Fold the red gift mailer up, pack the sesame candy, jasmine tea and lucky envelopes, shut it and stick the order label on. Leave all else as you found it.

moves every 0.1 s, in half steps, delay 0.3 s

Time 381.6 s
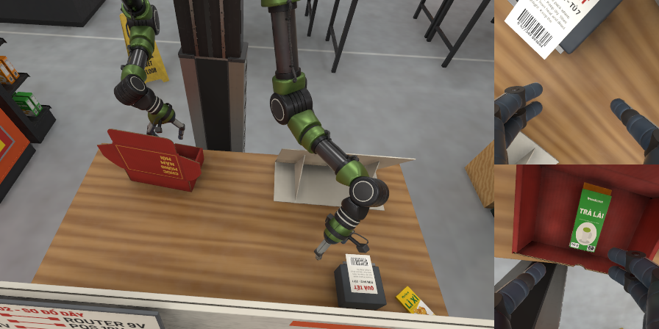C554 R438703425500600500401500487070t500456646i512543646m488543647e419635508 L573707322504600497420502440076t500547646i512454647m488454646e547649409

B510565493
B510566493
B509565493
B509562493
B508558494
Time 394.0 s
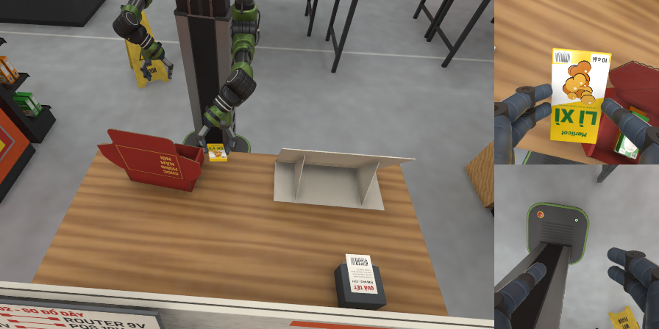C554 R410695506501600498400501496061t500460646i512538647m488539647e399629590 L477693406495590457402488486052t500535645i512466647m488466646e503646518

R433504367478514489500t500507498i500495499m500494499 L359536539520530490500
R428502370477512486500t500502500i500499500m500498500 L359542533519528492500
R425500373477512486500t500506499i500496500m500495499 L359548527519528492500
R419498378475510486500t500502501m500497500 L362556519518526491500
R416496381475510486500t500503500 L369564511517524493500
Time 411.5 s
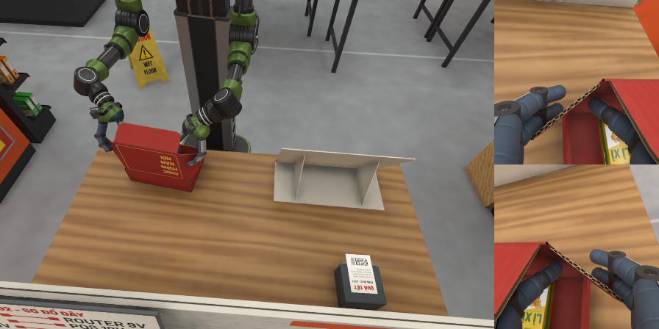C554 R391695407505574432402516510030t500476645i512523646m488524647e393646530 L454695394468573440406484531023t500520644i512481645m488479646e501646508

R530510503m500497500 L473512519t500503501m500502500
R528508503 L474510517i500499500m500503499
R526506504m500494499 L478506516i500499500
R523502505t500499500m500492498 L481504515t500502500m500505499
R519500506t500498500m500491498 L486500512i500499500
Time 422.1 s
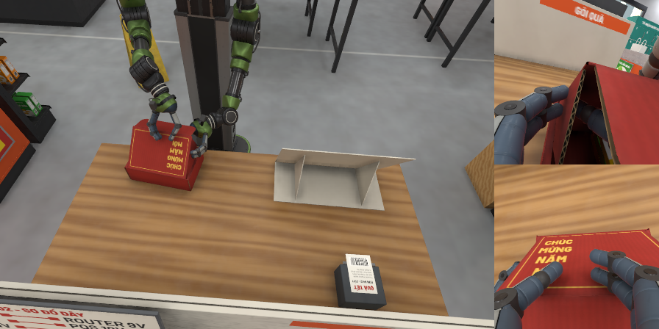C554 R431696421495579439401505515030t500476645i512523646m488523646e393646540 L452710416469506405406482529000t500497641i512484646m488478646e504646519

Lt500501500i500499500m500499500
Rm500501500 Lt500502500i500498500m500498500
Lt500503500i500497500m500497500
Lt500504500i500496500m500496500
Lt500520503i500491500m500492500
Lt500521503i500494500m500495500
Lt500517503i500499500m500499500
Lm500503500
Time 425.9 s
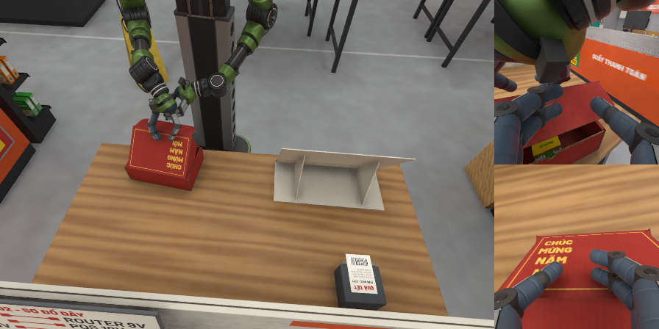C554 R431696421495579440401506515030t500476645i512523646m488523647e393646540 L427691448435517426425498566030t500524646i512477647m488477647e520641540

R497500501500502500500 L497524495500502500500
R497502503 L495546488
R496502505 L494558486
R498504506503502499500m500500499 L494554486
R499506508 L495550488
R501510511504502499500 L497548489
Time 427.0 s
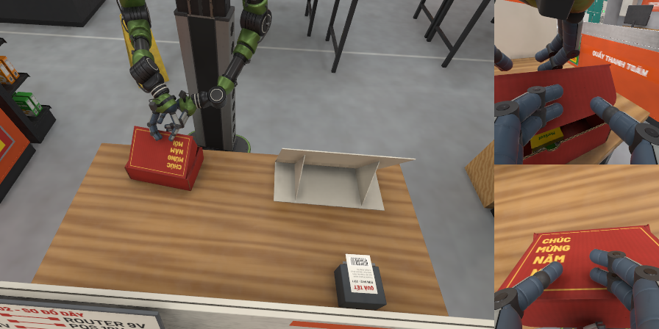C554 R431698423495581442402506517030t500476645i512523646m488522646e393646541 L426705444434517427425498567030t500524646i512477647m488478646e513644531

R503522516507500498500m500502501 L497536495
R503526518509500499500 L500528500m500497501
R503528518509500499500 L499518502
R502522513 L499508502500502500500
Li500497501
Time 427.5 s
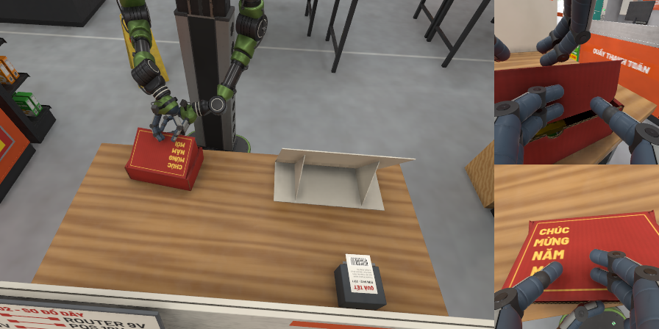C554 R432702426495584445402506517030t500476645i512523646m488523647e393646541 L426713443434517427425498567029t500524646i512478646m488478647e509645526

Li500495501
Lm500498500
R500504506 Li500494502
Li500493502
R500506506 L501494504
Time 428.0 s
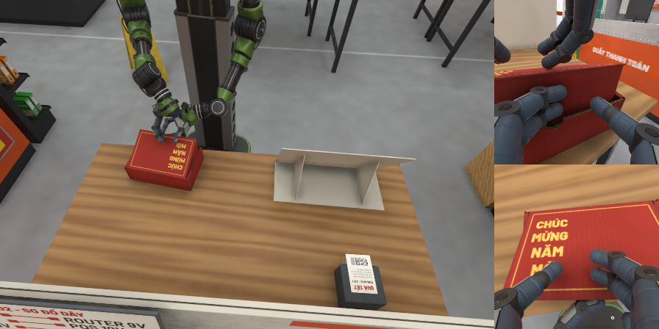C554 R432705427496586448402506517030t500476645i512523646m488523647e393646541 L426716444434517427426498567028t500524646i512480645m488477647e508646524

R499510508503500499500 L508492515i500492502
R501518511505500497500m500502500 L521492528
R502528513509500497500 L537492535i500493502
R502536513509500497500 L559488533i500499500m500500501
R502544513511500497500 L582482526i500503499m500501500
R503546511511500497500 L599470513i500504499
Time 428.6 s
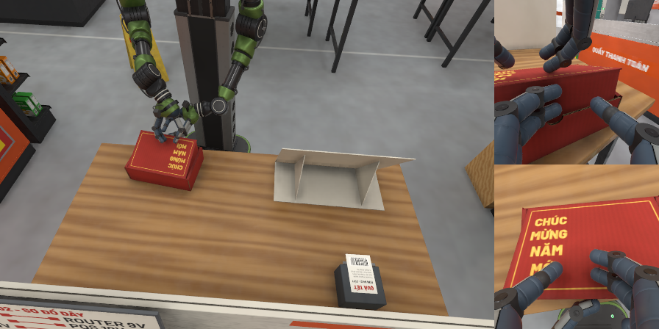C554 R432707428496586450402506517030t500476645i512523646m488523646e393646541 L428716446434517427426498567032t500524646i512474647m488476647e509645526

R501542509511502497500 L606454498
R500534506509502497500 L588452493
R501524504507500498500m500501501 L557466493
R499516502
R500510500 L509494499
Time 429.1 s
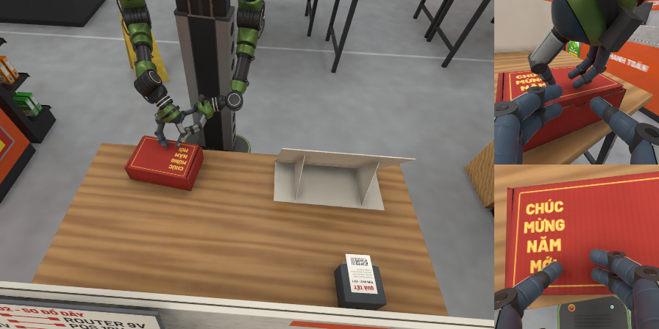C554 R433716430498590456402506518030t500476645i512523646m488524646e394646539 L445710449433517427426498567031t500524646i512476647m488477647e508643539

hold
hold
Rm500501501
hold
hold
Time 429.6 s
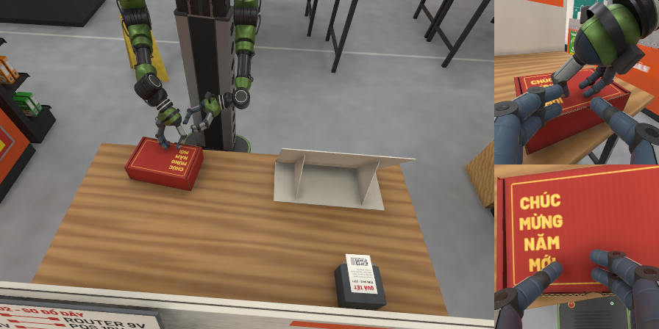C554 R433718430498591459402506518030t500476645i512523646m488523647e394646537 L450707448433517427426498567030t500524646i512476647m488477647e504642543

R500488500t500502500i500499500m500498500
R502472501t500509497i500493498m500493498
R502448501t500517494i500487496m500486495
R494434505501500498500t500520492i500484495m500484494
R461446523506496495500t500494503i500504502m500503502
R421468544511492493500i500508504m500509504
R392490562514488490500t500487505
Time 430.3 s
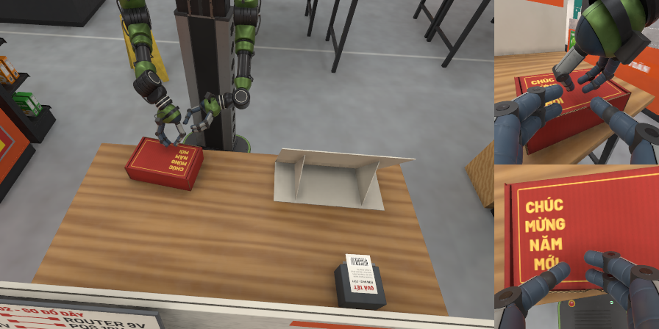C554 R433712430499591459402507518003t500491640i512512643m488511643e394646538 L450707448434517427426498567030t500524646i512476647m488477647e504642543

R379500571514486488500i500504501
R378504574515486486500
R377504576515486486500
R379504577513486485500
R378506579513486485500
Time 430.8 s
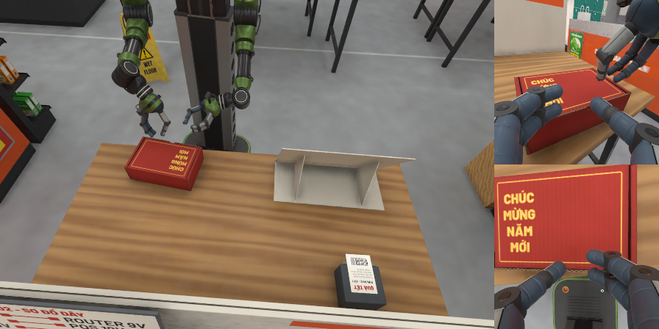C554 R414709441508594467401512511023t500479645i512520647m488520647e394646547 L450707448434517427426498567030t500524646i512476647m488477647e504642543

R380506581513486485500
R385504577512486487500
R417502557509490490500
R452500533
hold
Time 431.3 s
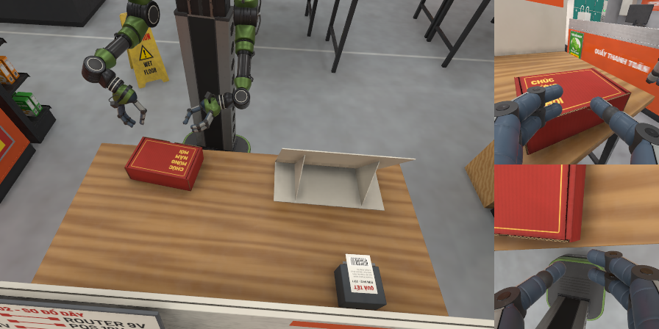C554 R390710456521595476403522503024t500479645i512520647m488520647e399646546 L450707448434517427426498567030t500524646i512476647m488477647e504642543

hold
hold
hold
B503502499
B510507495
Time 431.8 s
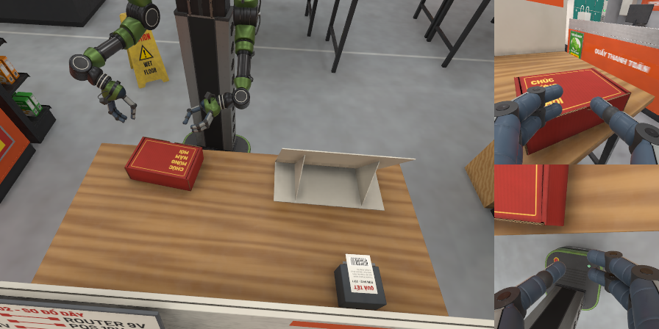C554 R384710460524595479403524501024t500479645i512520647m488520647e399646544 L450707448434517427426498567030t500524646i512476647m488477647e504642543

B522515490
B533523484
B543529480
B549533477
B554535476
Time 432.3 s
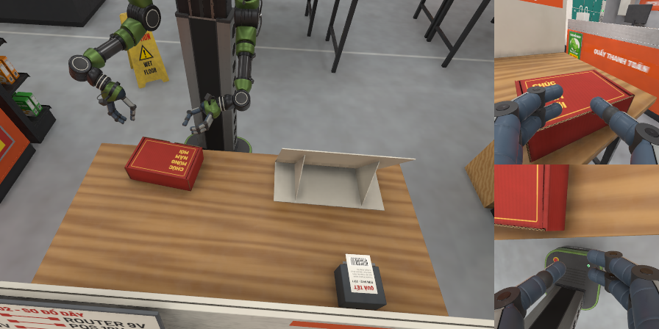C554 R384710457523595478403525503024t500479645i512520647m488520647e401646540 L450707444432517428427499569030t500524646i512476647m488477647e506642537

B554536475
B552534475
B547531477
B540526481
B530521486
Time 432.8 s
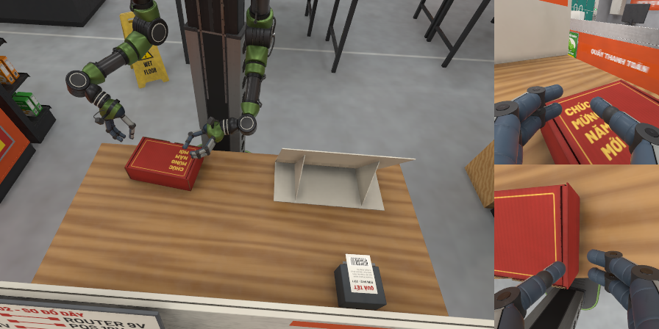C554 R389710431521595477404524511024t500479645i512520647m488520647e412646516 L454707412426517435433498574030t500524646i512476647m488477647e516642505

B519513491
hold
hold
hold
hold
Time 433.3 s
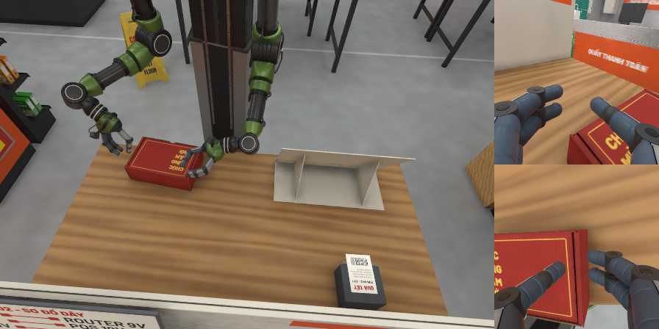C554 R391710416520595476404524517024t500479645i512520647m488520647e419646498 L454708394423517439438498578030t500524646i512476647m488477647e522642480

hold
hold
hold
hold
hold
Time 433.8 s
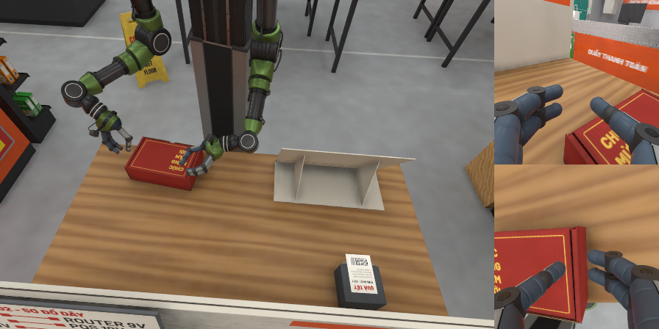C554 R390710418520595475404524516024t500479645i512520647m488520647e418646498 L453707396423517439437498578030t500524646i512476647m488477647e521642480

hold
hold
hold
hold
L507500458499504485500t500499500i500501500m500501500
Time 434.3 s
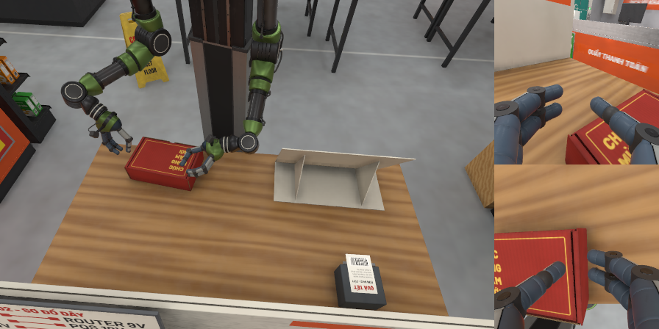C554 R390710418520595476404524516024t500479645i512520647m488520647e418646498 L454707395423517439437498578030t500524646i512476647m488477647e522642480

L517502419499506470500t500495499i500504499m500503499
L531502390499508458500t500498500i500502500m500502500
L543506386498508453500t500496499i500504499m500504499
L554508389499508451500t500501500i500500501m500501500
L566508397499508449500
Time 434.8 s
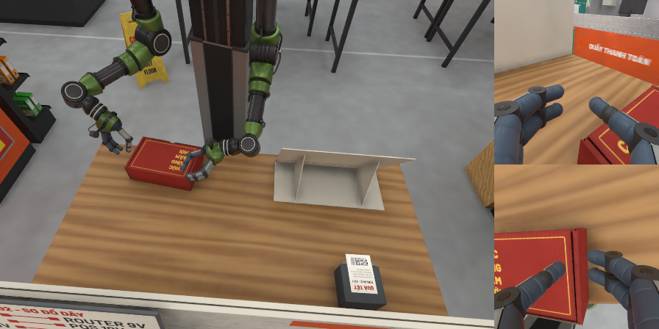C554 R390710418520595476404524516024t500479645i512520647m488520647e418646498 L455707388423523440439504579026t500522645i512478646m488478646e520643478

L578508405501506450500
L591508413499506449500
L603508420499504449500i500500499
L612508426499504451500
L622506434498502453500
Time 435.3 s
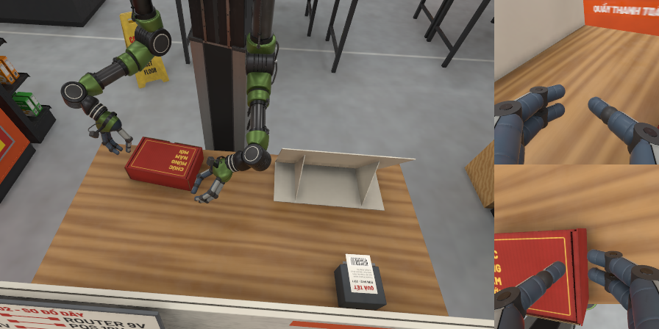C554 R390710417520595476404524516024t500479645i512520647m488520647e418646498 L469710366433550445450525583026t500522645i512479647m488480646e516646462

L626504441496502455500
L632504450494500458500
L634504456494500460500
L636504463493500464500
L636502468492500466500
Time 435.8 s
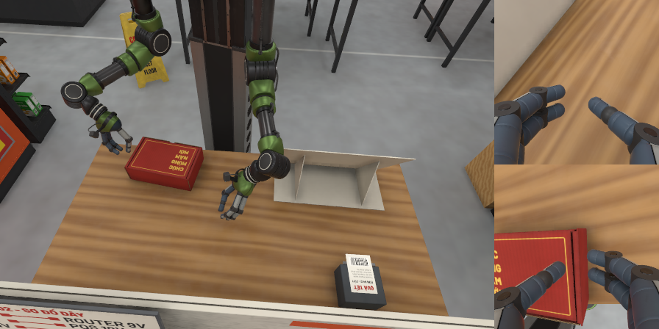C554 R390710417520595476404524516024t500479645i512520647m488520647e418646498 L490712353449566445461539583025t500522645i512479646m488480646e516646453

L636504474493500468500
L638504477493500470500
L638506481493502470500
L640506484492502472500
L640506488492502472500
